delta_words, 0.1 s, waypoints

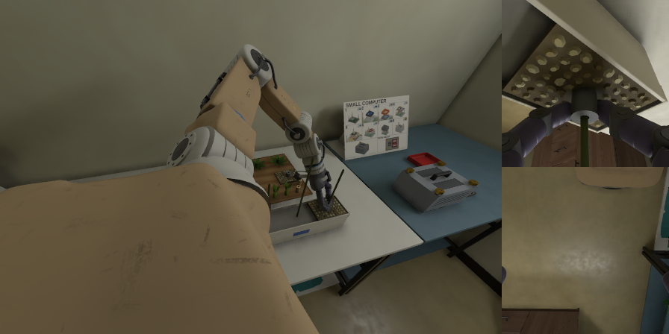R 379 308 -185, 0 100 0, -23 0 97, 126, tips 0 -74 146, 0 74 147. L 271 514 399, 43 87 -26, 51 0 86, 15, tips 0 16 145, 0 -16 146. Base. Head 77 40. Camera 615, 0 65 76, 100 0 0

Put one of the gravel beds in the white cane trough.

R right 0 tipaway 0t500500500i500500500 L down 2 tipaway 0 close 14t500486494i500521491 B500500500 E500500
